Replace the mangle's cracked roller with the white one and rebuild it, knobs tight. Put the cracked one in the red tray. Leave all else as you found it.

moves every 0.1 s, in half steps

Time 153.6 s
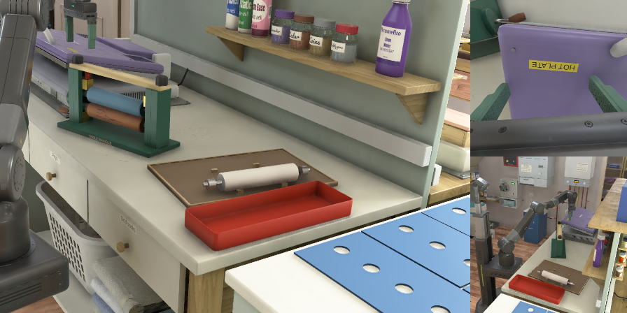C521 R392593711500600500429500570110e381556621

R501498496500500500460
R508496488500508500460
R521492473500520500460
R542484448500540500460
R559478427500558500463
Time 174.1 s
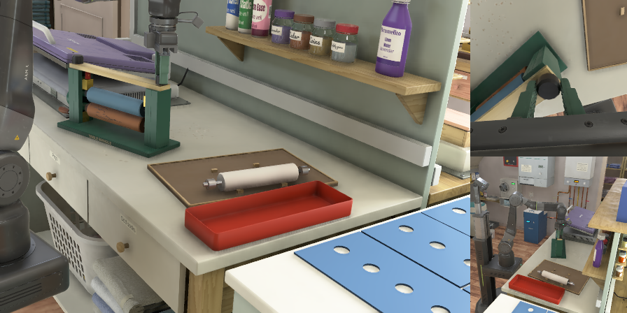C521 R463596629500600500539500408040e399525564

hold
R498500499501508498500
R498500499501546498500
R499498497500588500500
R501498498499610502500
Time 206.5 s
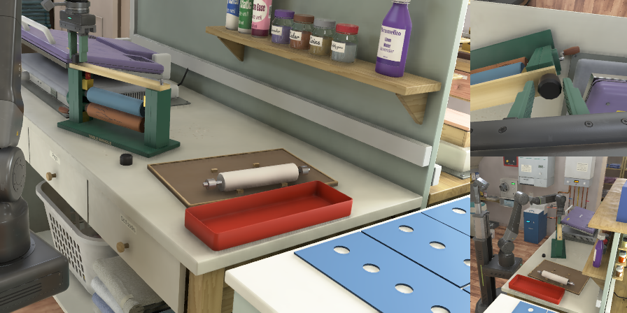C521 R400596673500600500435500576039e384529582

R501500498502612501500
R501498496502614501500
R499498496500614500500
R499498497500606500500
R501500498500568500500
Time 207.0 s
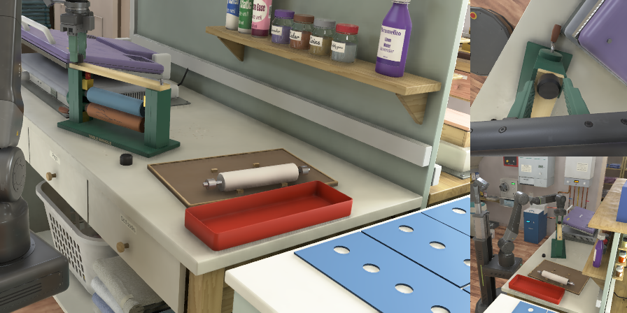C521 R399596673500600500531500595039e384529582

hold
hold
R501498498500500500461
hold
hold
hold
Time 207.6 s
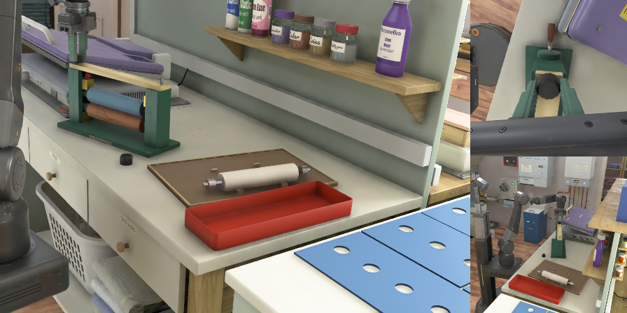C521 R400596673500600500542500591030e384529582

R501498498
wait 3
R501498498502454501500
R501498498502410501500
R501498498500392500500
R501498498500390500500
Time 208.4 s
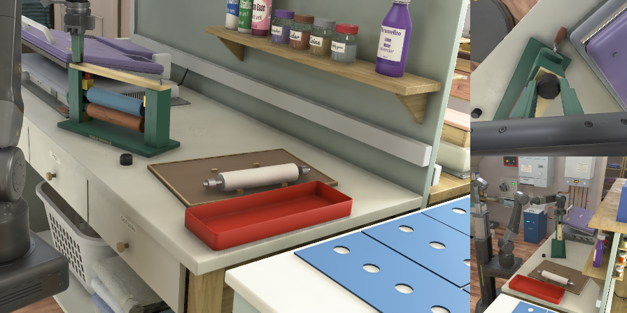C521 R400596673500600500491500600030e384529582

R501498496502390501500
R501498496500390500500
R501496496500390500500
R501496496500390500500
R502496494500388500500
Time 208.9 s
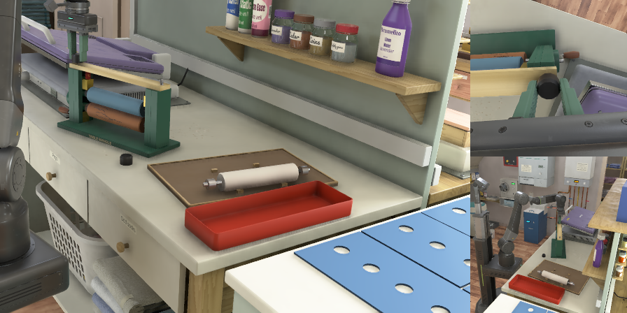C521 R399596673500600500411500545030e384529582

R502496494500388500500
R502496494500390500500
R502496494500390500500
R502496494500390500500
R504496495500390500500
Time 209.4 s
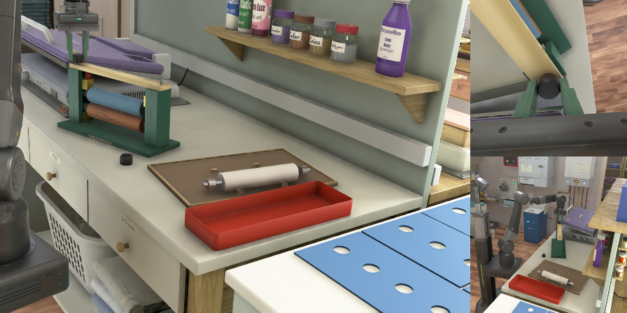C521 R399596673500600501415500448030e384529582

R504496495500390500500
R504496495500390500500
R504496495500390500500
R506496496500390500500
R506496496500390500500
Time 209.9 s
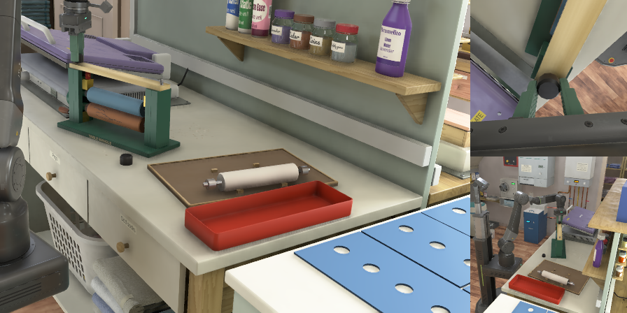C521 R399596673499600500499500400030e384529581

R505496497501390498500
R505496497501390498500
R505496497501390498500
R505496497501390498500
R504496499501396498500
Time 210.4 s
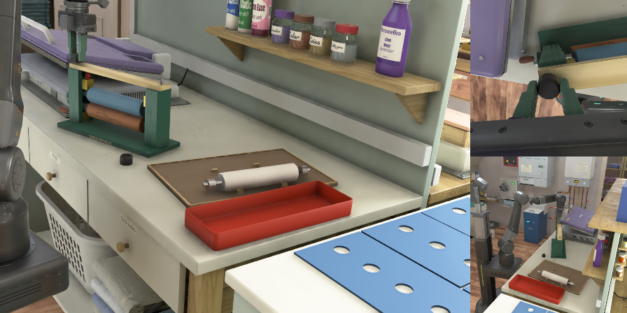C521 R399596673500600500585500447030e384529581

R504494499500434500500
R503492499500476500500
hold
hold
hold
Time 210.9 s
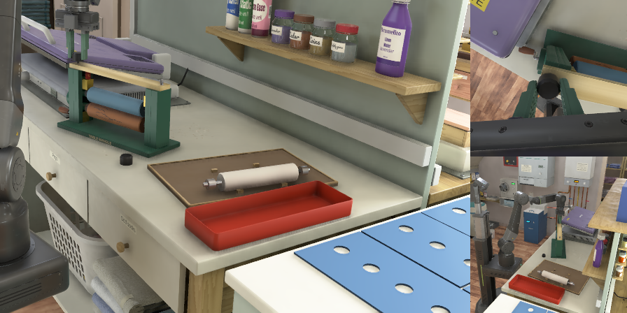C521 R399595673500600500596500474030e384529582

R503478499
R505458497
R516450501501512498500
R532456506500526500500
R565478519500550500500
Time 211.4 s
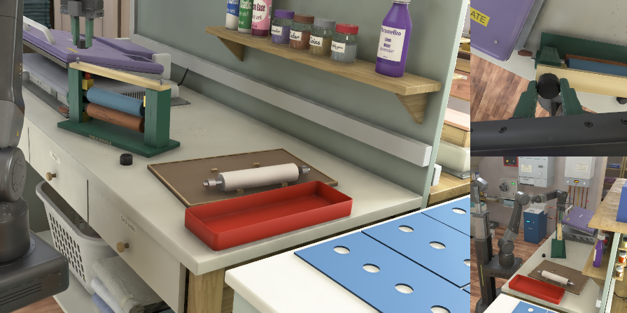C521 R404585674500600500592500461030e385530583

R598502528500574500500
R615526533500590500500
R617544534500594500500
R608566531501590498500
R596584527501584498500
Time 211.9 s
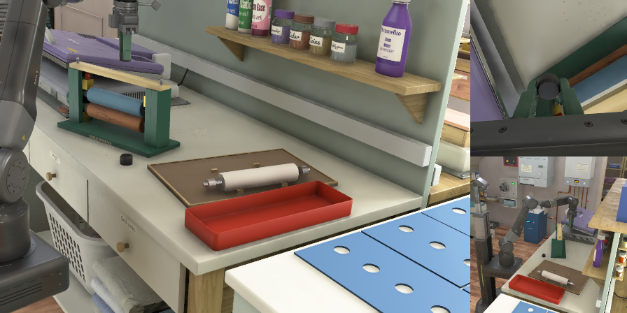C521 R433597683500600500535500406030e396537597

R587592524501580498500
R585596523501578498500
R585596523503578499500
R583596523502578501500
R575598520500572500500
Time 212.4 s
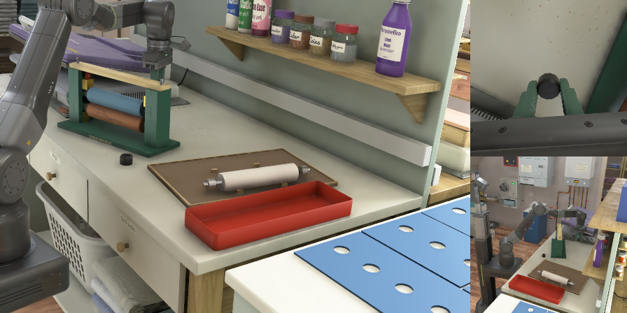C521 R456623690499600500464500407030e409549610

R565596519501560498500
R541578511501538498500
R518556504500516500500
R503528499
hold
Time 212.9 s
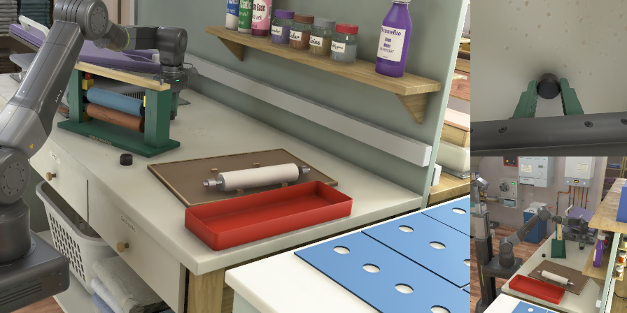C521 R463639693500600500443499418030e415558617

R499496496503500499500
hold
R501498498
hold
hold
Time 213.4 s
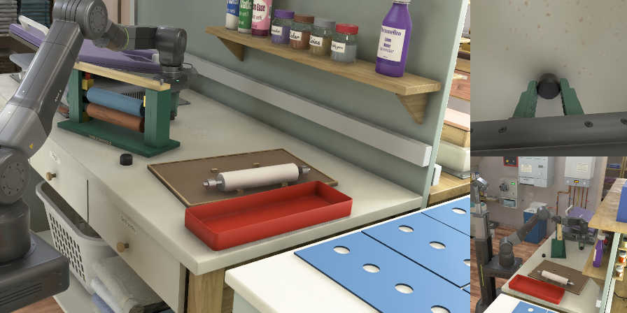C521 R463639693500600500443500418030e415557617

hold
R498496499
hold
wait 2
R501500498
R499504497
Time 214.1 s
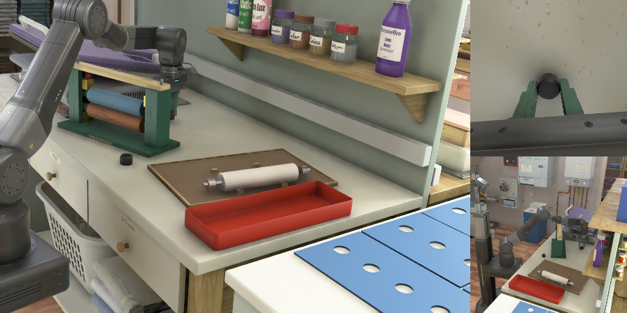C521 R463639693500600500443500418030e415557617

R499508497
R499508497
R501508498
R501508498
R499508497
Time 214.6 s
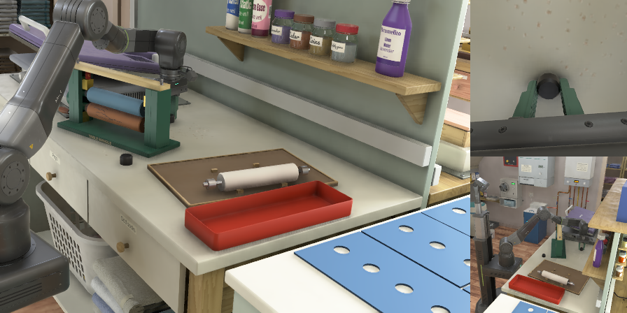C521 R463642693500600500443500418030e415558617

R499508497
R499506497
hold
hold
R501498498
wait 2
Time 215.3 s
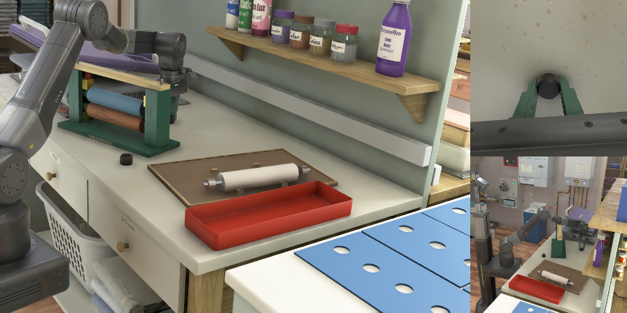C521 R463643693500600500443500418030e415558618

hold
R499498497500500500518
hold
hold
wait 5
R501478496
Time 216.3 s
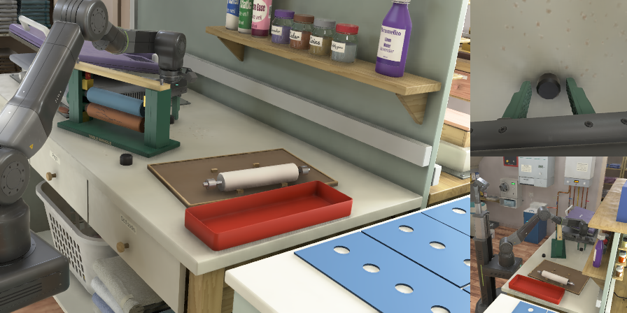C521 R463643693500600500443500418048e415558618

R499454496
R492420487
R483396475500500500512
R468388456
R456396440
